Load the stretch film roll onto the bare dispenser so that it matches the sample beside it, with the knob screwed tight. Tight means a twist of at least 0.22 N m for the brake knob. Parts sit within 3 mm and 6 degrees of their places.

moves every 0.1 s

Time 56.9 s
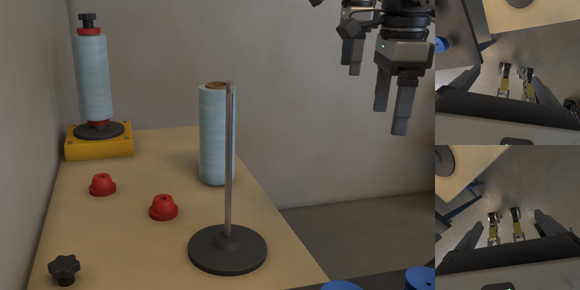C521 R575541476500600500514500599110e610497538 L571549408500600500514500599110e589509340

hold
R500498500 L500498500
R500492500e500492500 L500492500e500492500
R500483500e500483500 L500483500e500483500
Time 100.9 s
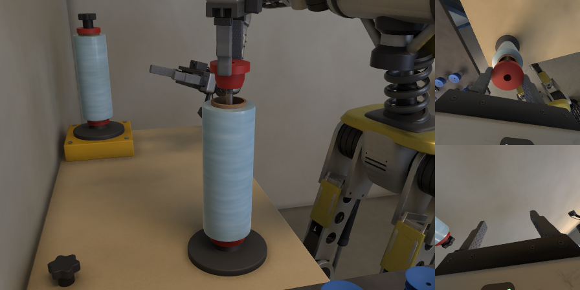C521 R469548502426471440563500422093e522507577 L508531415500600500527500596062e565481371

L500516500
L500518500
L500518500
L500516500
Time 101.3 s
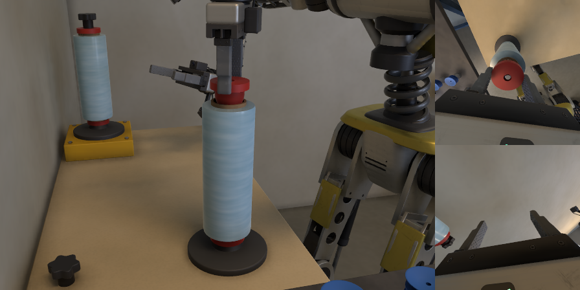C521 R469548502426471440563500422093e522507577 L508538415500600500527500596062e564485370

L500513500
L500509500
L500506500
hold
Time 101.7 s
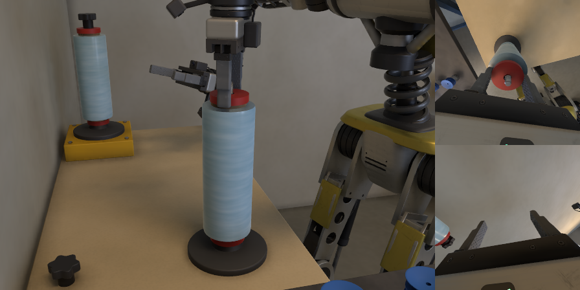C521 R469548502426471440563500422093e522507577 L508543415500600500527500596062e564487370

L500501500500500500531
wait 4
L500500500
hold
hold
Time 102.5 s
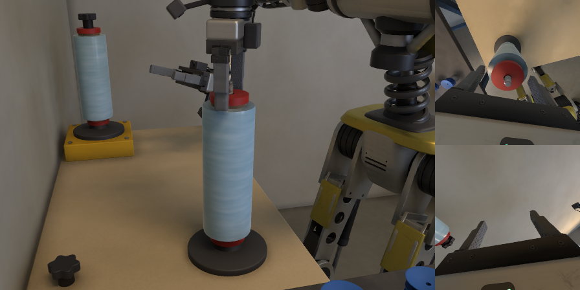C521 R469548502426471440563500422093e522507577 L508543415500600500527500596093e564487370

L500489500
L501477499
L503465495
L506460489e510478497
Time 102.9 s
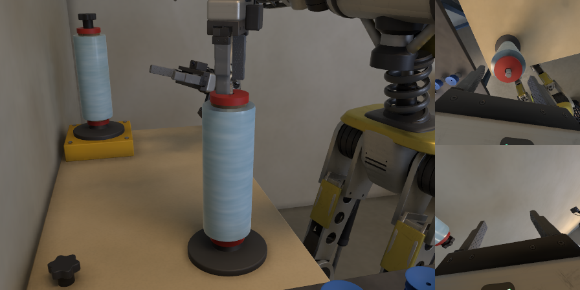C521 R469548502426471440563500422093e522507577 L508534414500600500527500596093e565483370

L508466486
L509477485
L506489490
hold
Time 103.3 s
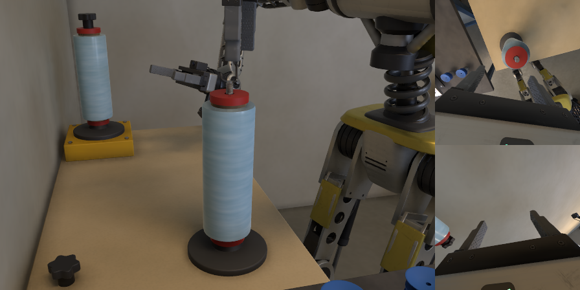C521 R469548502426471440563500422093e522507577 L511523408500600500527500596093e570477367

hold
hold
hold
hold
B500500503
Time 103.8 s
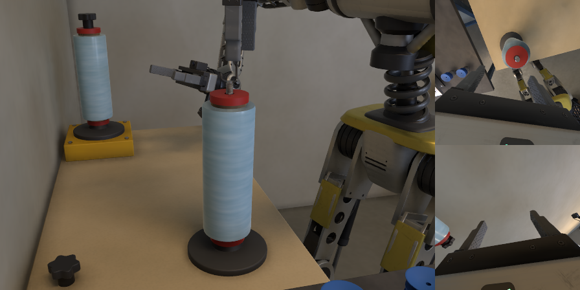C521 R469548502426471440563500422093e522507577 L511523408500600500527500596093e570477367

B500500514
B500500529
R500500499 B500500543
R500500498 B500500554
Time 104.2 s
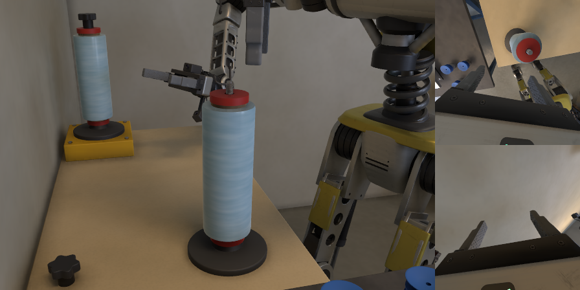C521 R466548488432471432571500429093e514507570 L518523399500600500517500599093e579477365

L501500499 B500500563
B500500569
B500500571
R500500500 B500500569
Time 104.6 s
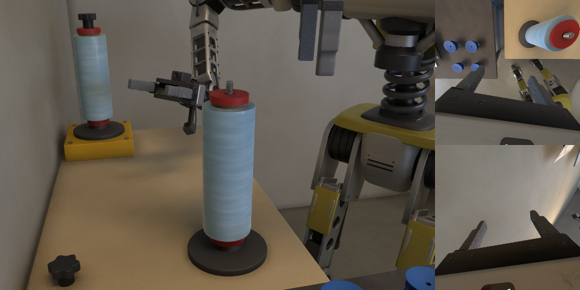C521 R467548459448471420584500446093e496507550 L536523383500600500496500600093e602477362

B500500564
B500500557
B500500546
B500500533
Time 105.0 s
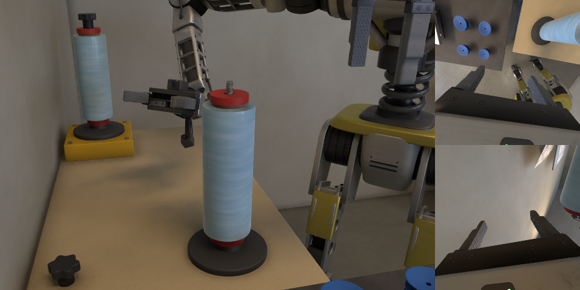C521 R471548437462471412592500460093e485507530 L552523374500600500480500598093e621477364

R499500501 L499500501 B500500518
hold
R499500502
L499500500
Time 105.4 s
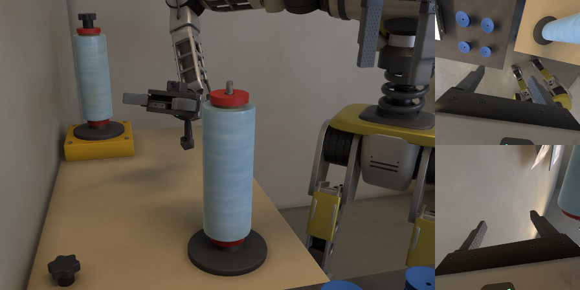C521 R471548435463471412592500462093e483507527 L553523373500600500478500598093e625477365

hold
hold
hold
R496504497503499499489
R491509493507498497500
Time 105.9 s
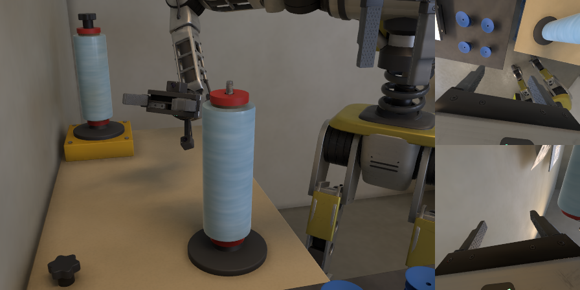C521 R471549434464473411593500462083e483507527 L553523373500600500478500598093e624477365

R485517488513496495500
R479524484518495494500
R475528481520494493500
R474529481522494493500
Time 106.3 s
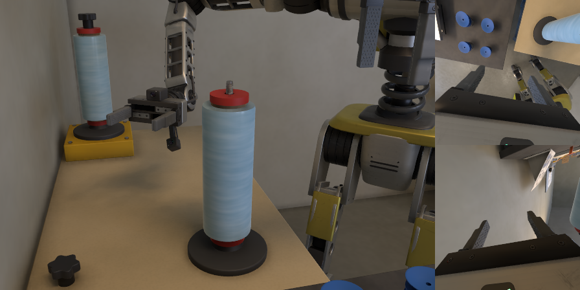C521 R462558428469498405595500469082e483505527 L553523373500600500478500598093e624477365

R475529481523495493500
R476529481523496493500
R478529481524497494500
R480528481524498494500
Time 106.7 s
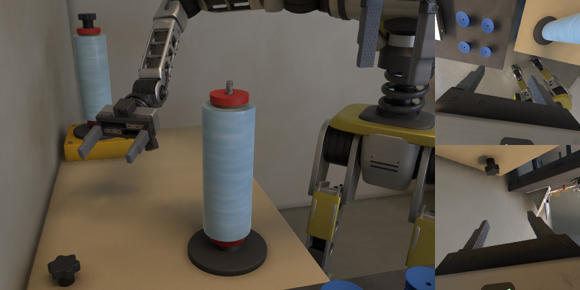C521 R451571419477533409597500476082e481506522 L553523373500600500478500598093e624477365

R483526480523501494500
R485524479523503494500
R488523478523504494500e492510465
R489522478523506494500e494512461
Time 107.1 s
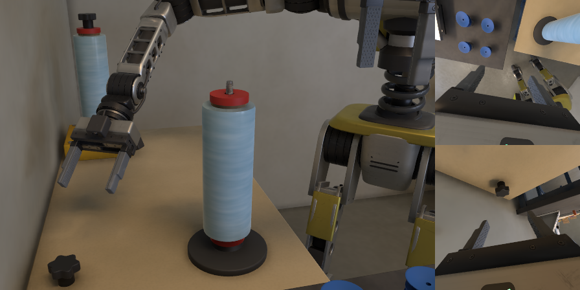C521 R445581409480564426596500473082e477509508 L553523373500600500478500598093e624477365

R490522479523507493500
R492519480521507493500
R495515482518507494500
R497512486515505495500
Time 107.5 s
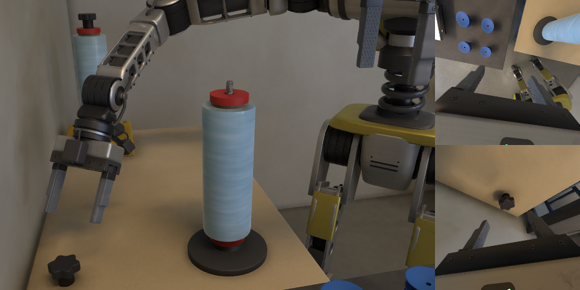C521 R442590400481585452593499463082e476513488 L553523373500600500478500598093e624477365

R498507491510503496500
R499504495505502498500
R499502498502501500500
hold
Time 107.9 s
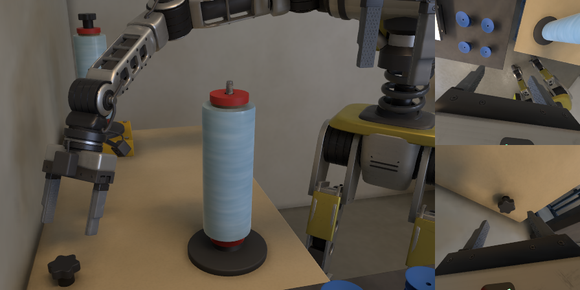C521 R441592397483591461592500460082e477514480 L553523373500600500478500598093e624477365

hold
R500500500500500500500
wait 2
R499506498
R498513495
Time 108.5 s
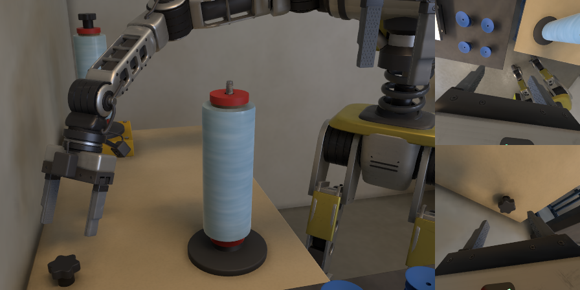C521 R441593397483591461592500460082e477515479 L553523373500600500478500598093e624477365

R498519493
R498522492
R497524493
R497523494
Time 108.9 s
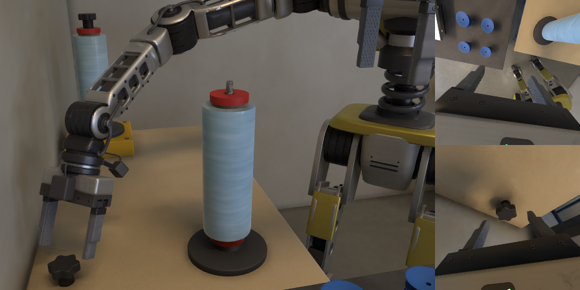C521 R440603394483591461592500460082e481521472 L553523373500600500478500598093e624477365

R497519494
R498515495
R499510497
R499506498
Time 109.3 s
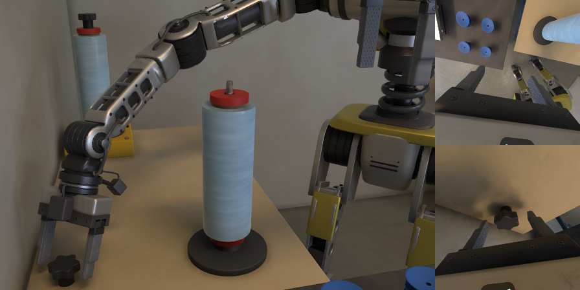C521 R439609392483591461592500460082e485527466 L553523373500600500478500598093e624477365

hold
hold
hold
hold
R500500500500500500460
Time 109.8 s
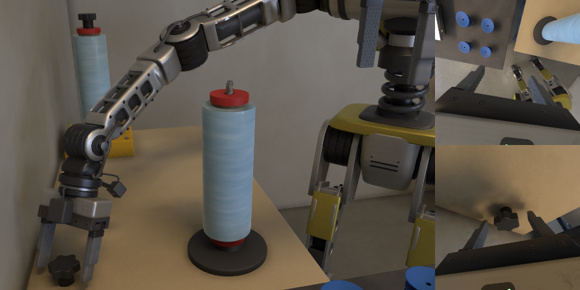C521 R439610392483591461592500460082e486527465 L553523373500600500478500598093e624477365

R500500500500500500460
R500500500500500500461
hold
hold
hold
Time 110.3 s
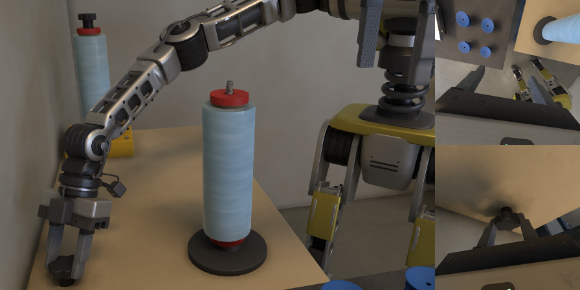C521 R439610392483591461592500460045e486527465 L553523373500600500478500598093e624477365

R500489500
R501477500500499500500
R507465501500493500500
R515457501500485499500
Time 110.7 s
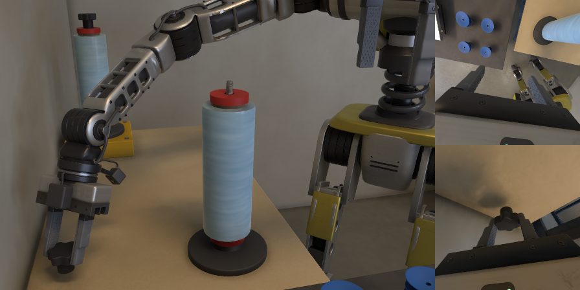C521 R440601392484591460593500464045e481521470 L553523373500600500478500598093e624477365

R521453502500479499500
R526452502500476499500
R527452505500476500500
R526453508500477500500
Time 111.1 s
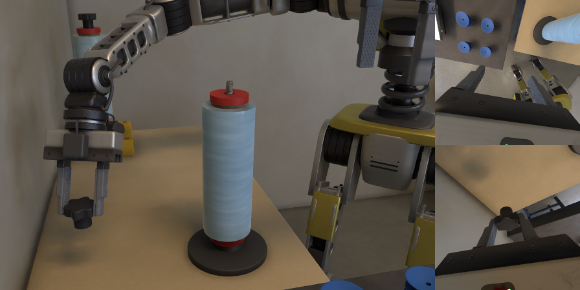C521 R450580393498591458600501496045e476511481 L553523373500600500478500598093e624477365

R525454512500480499500
R524455515500484499500
R522456520500488499500
R521456524501491499500
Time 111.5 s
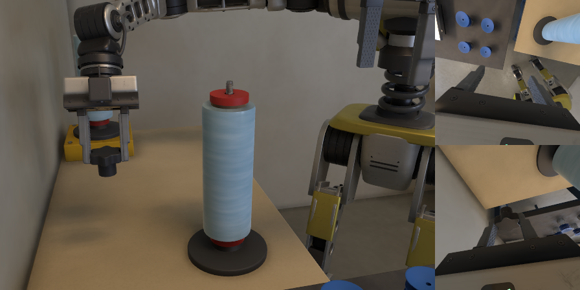C521 R460561400508590458598500520045e475504492 L553523373500600500478500598093e624477365

R520456526501493500500
R520457526500493500500
R520458527500493499500
R520458527500493499500
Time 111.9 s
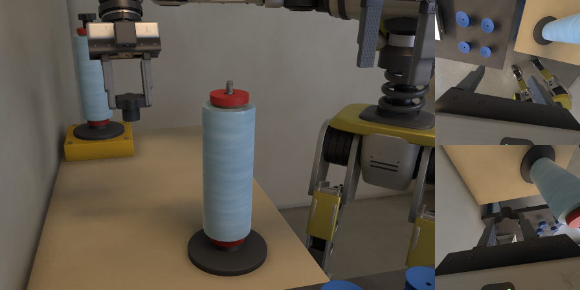C521 R469542412512591459595501530045e475499505 L553523373500600500478500598093e624477365

R524462523500492499500
R530467519501489499500
R539475513501484500500e502492506
R545483508500481500500
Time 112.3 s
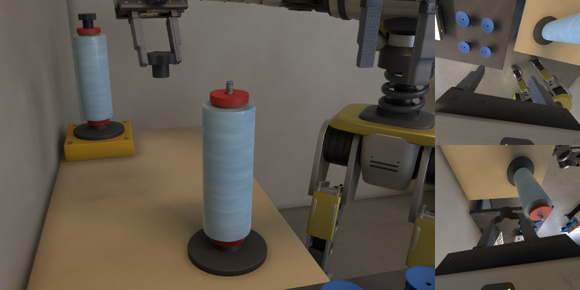C521 R482528420519591462589501546045e477496511 L553523373500600500478500598093e624477365

R545490503500481499500
R540494501501482499500
R529497500500486499500
R518498500500492499500
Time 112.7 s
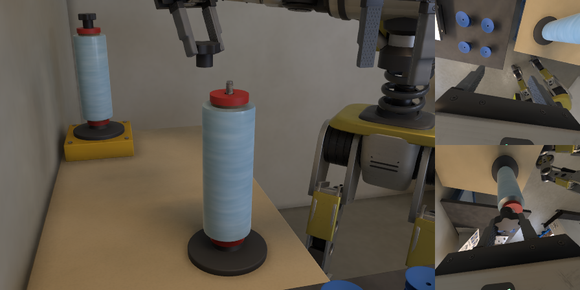C521 R499524421528591469574500567045e476494507 L553523373500600500478500598093e624477365

R508499500500497500500
R503500500500499500500
hold
hold
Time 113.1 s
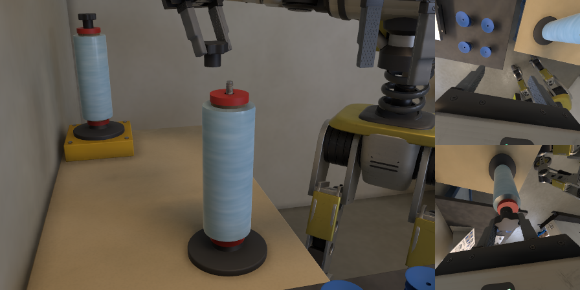C521 R501524421529591470572500569045e476494507 L553523373500600500478500598093e624477365

hold
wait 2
R501500498
R504501496
R508503492
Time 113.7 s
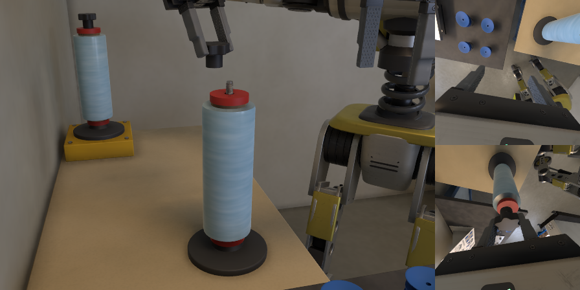C521 R502525420529591470572500569045e476494506 L553523373500600500478500598093e624477365

R510505489
R511506488
R511505489
R509503492
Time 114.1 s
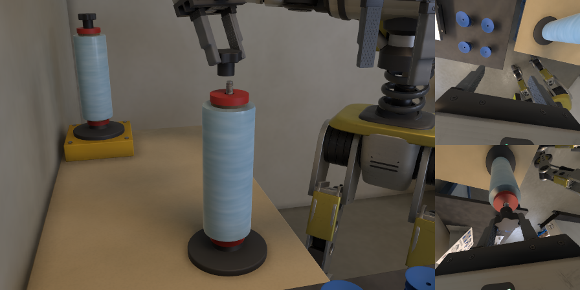C521 R507527415529591470572500569045e475494500 L553523373500600500478500598093e624477365

R505503495
R502503498
R501504499
R500504500
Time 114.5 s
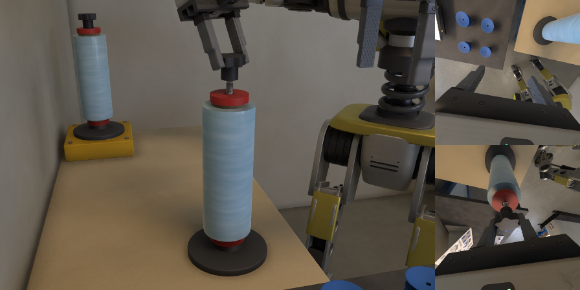C521 R508529414529591470572500569045e475495499 L553523373500600500478500598093e624477365

R500504500
R500504500
R500503500
R500502500
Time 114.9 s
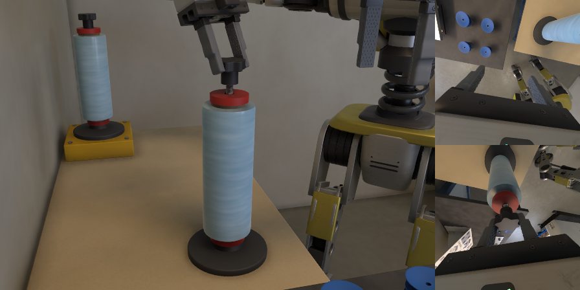C521 R508530414529591470572500569045e475495499 L553523373500600500478500598093e624477365

hold
hold
R500501500
R500502500
R500504500
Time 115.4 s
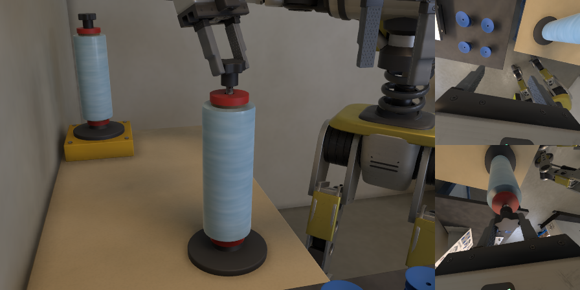C521 R508531414529591470572500569045e475495499 L553523373500600500478500598093e624477365

R500505500
R500504500
R500503500
hold
